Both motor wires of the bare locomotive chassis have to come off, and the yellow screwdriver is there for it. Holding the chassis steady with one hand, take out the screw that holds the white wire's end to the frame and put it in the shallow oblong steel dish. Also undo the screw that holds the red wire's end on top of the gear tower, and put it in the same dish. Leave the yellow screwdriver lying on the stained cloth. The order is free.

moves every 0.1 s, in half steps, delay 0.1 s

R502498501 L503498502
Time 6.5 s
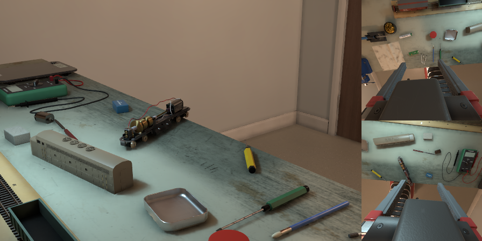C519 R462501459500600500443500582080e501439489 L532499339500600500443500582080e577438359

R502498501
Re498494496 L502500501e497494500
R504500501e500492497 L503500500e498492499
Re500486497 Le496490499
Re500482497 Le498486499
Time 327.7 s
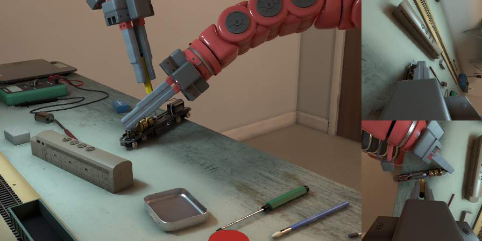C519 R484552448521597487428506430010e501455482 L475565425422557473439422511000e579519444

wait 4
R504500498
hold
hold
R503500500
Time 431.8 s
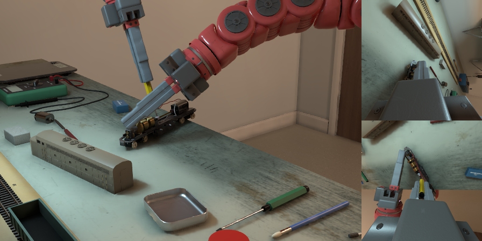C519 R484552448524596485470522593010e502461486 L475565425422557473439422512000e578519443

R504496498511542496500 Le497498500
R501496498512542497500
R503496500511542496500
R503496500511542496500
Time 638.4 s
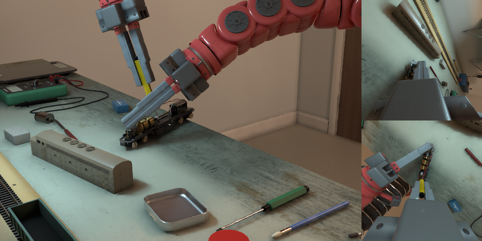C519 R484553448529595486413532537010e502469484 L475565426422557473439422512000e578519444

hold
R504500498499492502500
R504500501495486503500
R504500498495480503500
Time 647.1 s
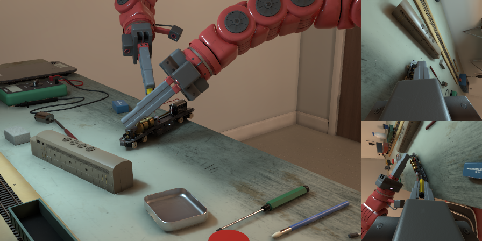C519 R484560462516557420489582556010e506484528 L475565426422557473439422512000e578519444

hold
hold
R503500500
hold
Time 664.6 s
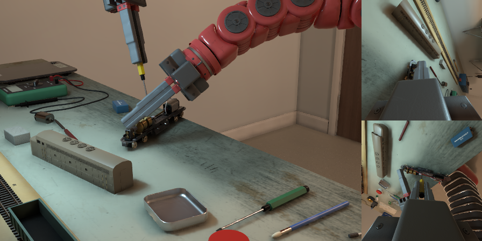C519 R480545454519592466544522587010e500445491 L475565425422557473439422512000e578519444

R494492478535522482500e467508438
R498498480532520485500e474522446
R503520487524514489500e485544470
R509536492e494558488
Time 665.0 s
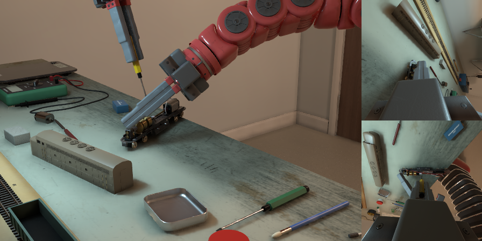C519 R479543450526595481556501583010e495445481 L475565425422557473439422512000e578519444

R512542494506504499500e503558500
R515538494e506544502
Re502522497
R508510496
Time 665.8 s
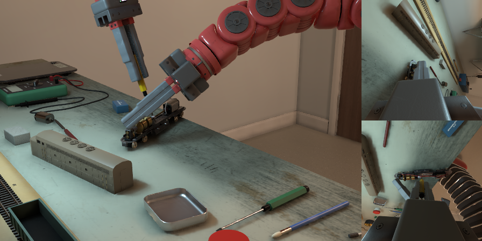C519 R481551449528595486559494580010e495454479 L475565425422557473439422512000e578519444

hold
hold
R501496498
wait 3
R502498497499490502500
R504498498495480503500
R504500498495480503500
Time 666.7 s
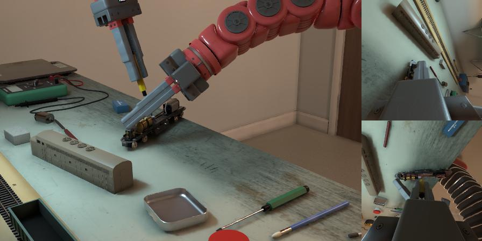C519 R481551449528595486558495581010e495454479 L475565425422557473439422512000e578519444

R507502501
R510504500
R511506499
hold
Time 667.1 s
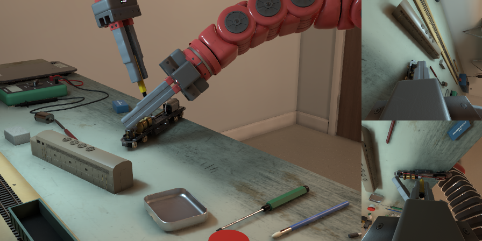C519 R481552448527595486551498586010e495455479 L475565425422557473439422512000e578519444

hold
hold
hold
R503498500
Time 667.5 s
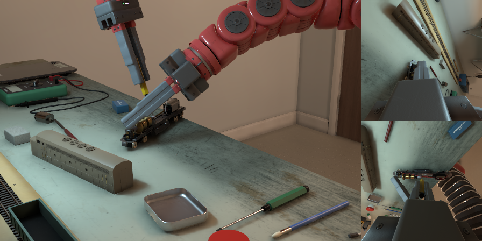C519 R482553448527595486551498586010e496455479 L475565425422557473439422512000e578519444

hold
R504500501
hold
R503498500
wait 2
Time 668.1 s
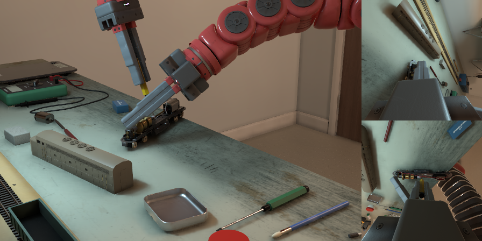C519 R482553449527595486551498586010e496456479 L475565425422557473439422512000e578519444

hold
hold
hold
hold
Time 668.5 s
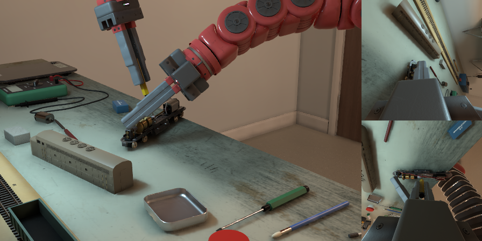C519 R482553448527595486551498586010e496456479 L475565425422557473439422512000e578519444

R503498500
hold
R503500500
hold
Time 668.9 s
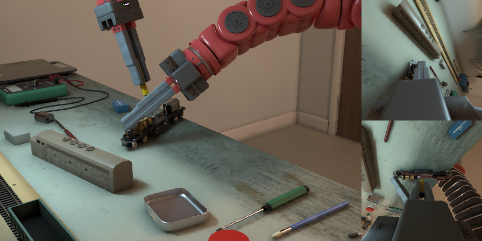C519 R482553448527595486551498586010e496456479 L475565425422557473439422512000e578519444

hold
hold
R503500500497492500500
R504500498496484502500
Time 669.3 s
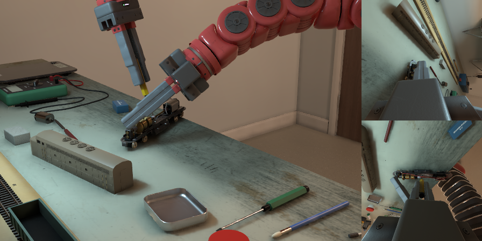C519 R482553449527595486551498586010e496456479 L475565425422557473439422512000e578519444

R503500500493476502500
R504500501492474504500
R504500501492474504500
R504500501493474505500
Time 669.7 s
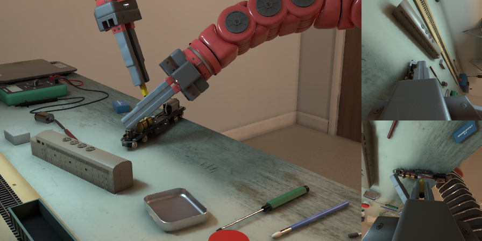C519 R482553448528595486540502592010e496458481 L475565425422557473439422512000e578519444

R504500501493472505500
R504500501495474503500
R503500500496480502500
hold
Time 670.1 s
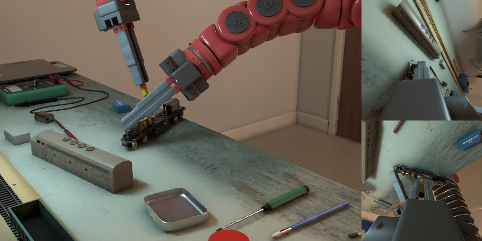C519 R482553448528595486528506596010e497459481 L475565425422557473439422512000e578519444

R506500499499496502500
hold
hold
R504500501
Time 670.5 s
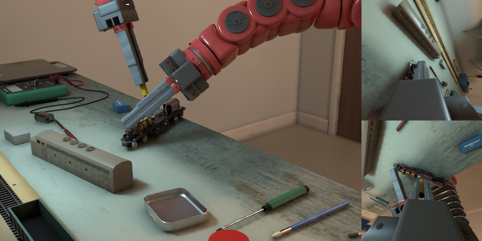C519 R482553448527595486524507597010e497459481 L475565425422557473439422512000e578519444

hold
R504500498500494500500
R504500501496486502500
R506500499495478503500
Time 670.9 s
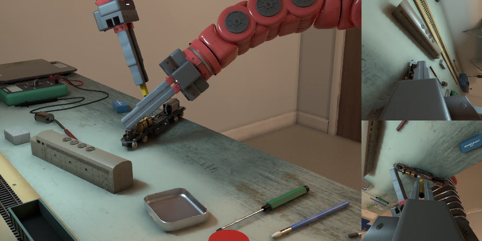C519 R482553449527595486523508597010e497459482 L475565425422557473439422512000e578519444

R504500501492476504500
R503500500493474502500
R503500500493474502500
R503500500492472504500
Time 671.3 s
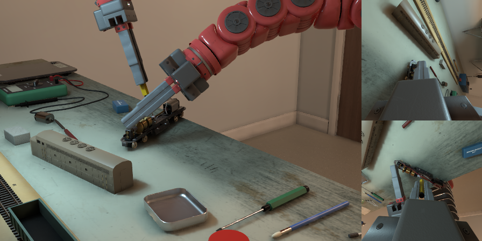C519 R482553449527595486511512599010e497460482 L475565425422557473439422512000e578519444

R504500498493474505500
R503500500495480503500
R503500500496488502500
hold
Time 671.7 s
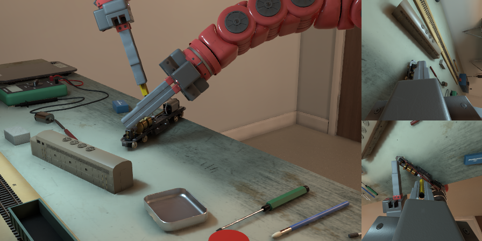C519 R482553448528595486496515599010e498462483 L475565425422557473439422512000e578519444

hold
R504500501
hold
hold
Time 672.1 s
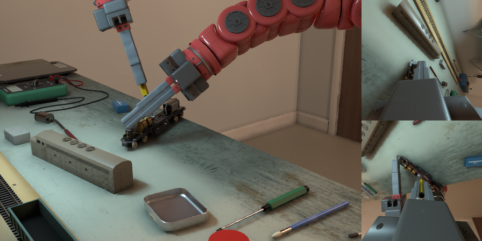C519 R482553449528595486494516598010e498462483 L475565425422557473439422512000e578519444

hold
hold
hold
hold
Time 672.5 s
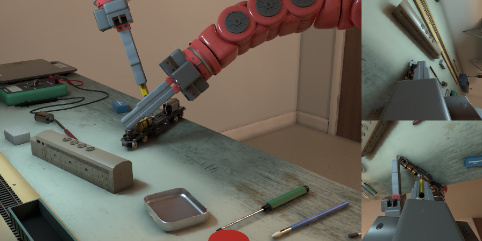C519 R482553449528595486494517598010e498462483 L475565425422557473439422512000e578519444

hold
hold
hold
hold
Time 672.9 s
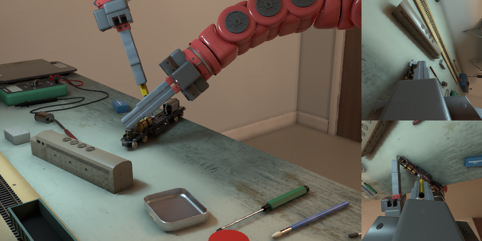C519 R482553449528595486494517598010e498462483 L475565425422557473439422512000e578519444

hold
hold
hold
hold
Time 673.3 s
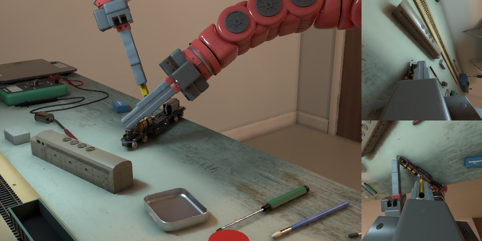C519 R482553449528595486494517598010e498462483 L475565425422557473439422512000e578519444

hold
hold
hold
hold
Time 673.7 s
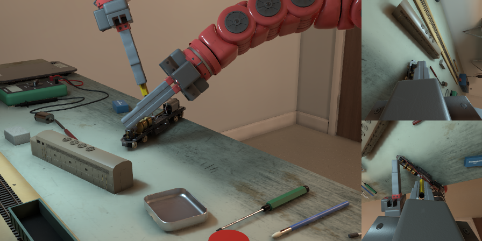C519 R482553449528595486494517598010e498462483 L475565425422557473439422512000e578519444

hold
hold
hold
hold
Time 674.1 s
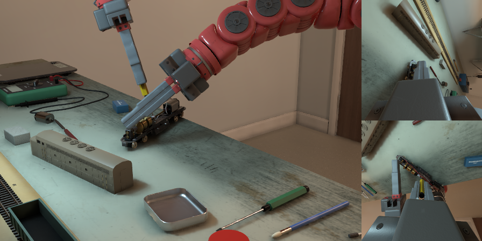C519 R482553449528595486494517598010e498462483 L475565425422557473439422512000e578519444

hold
hold
hold
R504500498500498500500
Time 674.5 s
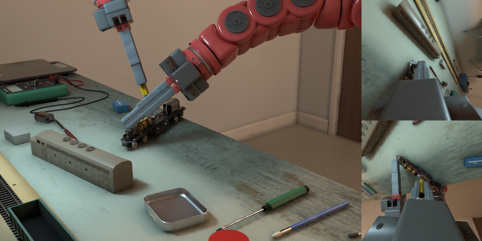C519 R482553449528595486494517598010e498462483 L475565425422557473439422512000e578519444

R504500498498488503500
R504500498495478503500
R506500499491470505500
R504500498491466505500
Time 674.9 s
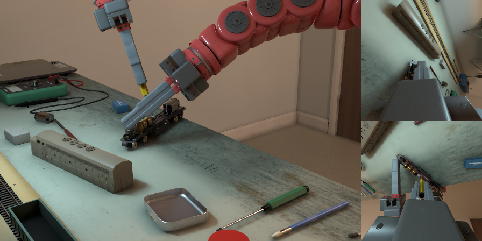C519 R482553449528595486489517598010e498462483 L475565425422557473439422512000e578519444

R504500498491464505500
R504500498491466505500
R504500501492476504500
R504500498496486502500
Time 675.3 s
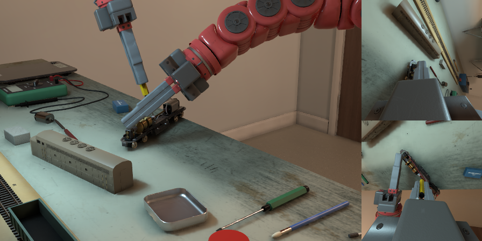C519 R482553449528595486470522593010e499463484 L475565425422557473439422512000e578519444

hold
hold
hold
hold
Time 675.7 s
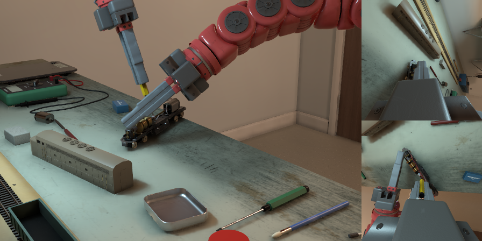C519 R482553449528595486464523590010e499464484 L475565425422557473439422512000e578519444

hold
R503500500
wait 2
R503500500496490502500
R506500499493478505500
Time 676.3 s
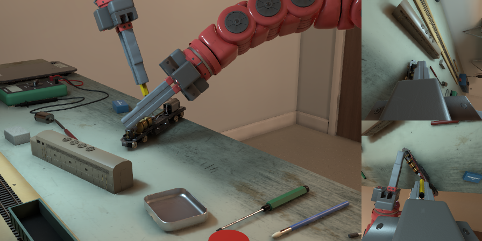C519 R482553449528595486464523590010e499464484 L475565425422557473439422512000e578519444

R503500500491470505500
R504500498491466505500
R503500500489464504500
R504500498491466505500
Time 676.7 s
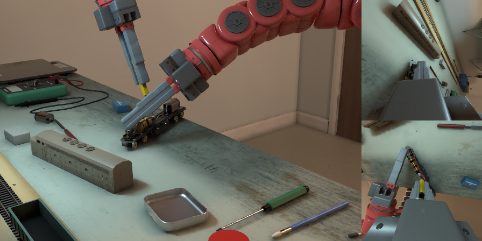C519 R482553449527595486452526584010e499465484 L475565425422557473439422512000e578519444

R503500500492476504500
R503500500496486502500
hold
hold
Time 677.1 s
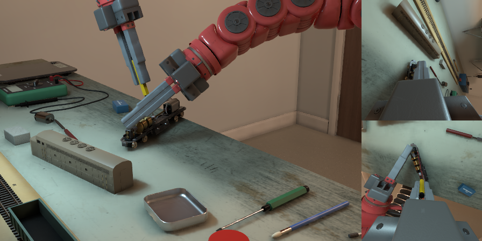C519 R482553449528595486439528574010e499466484 L475565425422557473439422512000e578519444

hold
R503500500496490502500
R506500499493478505500
R503500500491470505500
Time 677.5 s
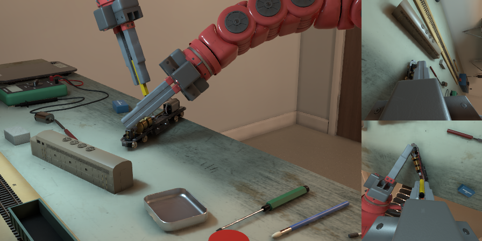C519 R482553449528595486437529572010e500466484 L475565425422557473439422512000e578519444

R503500500491466505500
R504500498491464505500
R503500500491466505500
R503500500492474504500
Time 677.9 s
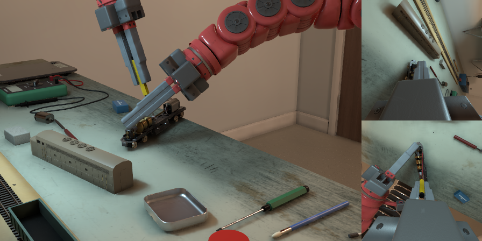C519 R482553449528595486425530559010e500466485 L475565425422557473439422512000e578519444

R503500500496486502500
hold
hold
R501500498497488500500
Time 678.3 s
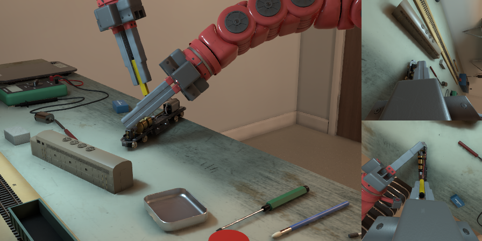C519 R482553449528595486419531550010e500467485 L475565425422557473439422512000e578519444

R503500500495478503500
R503500500491468505500
R503500500489466507500
R500500500489464504500
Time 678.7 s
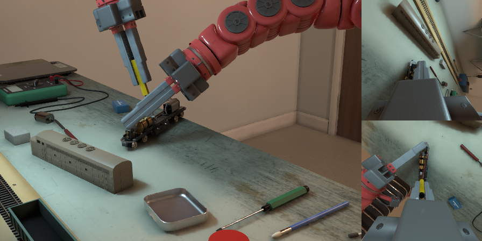C519 R482553449528595486414531541010e500467484 L475565425422557473439422512000e578519444

R503500500491466505500
R503500500493476505500
hold
hold
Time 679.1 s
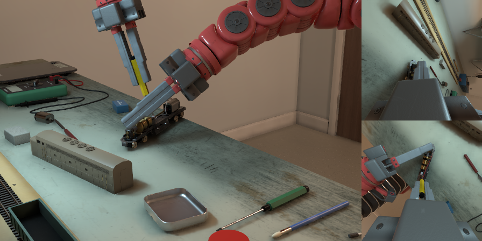C519 R482553449528595486407530523010e500468484 L475565425422557473439422512000e578519444

hold
hold
R503500500496488502500
R503500500495478503500
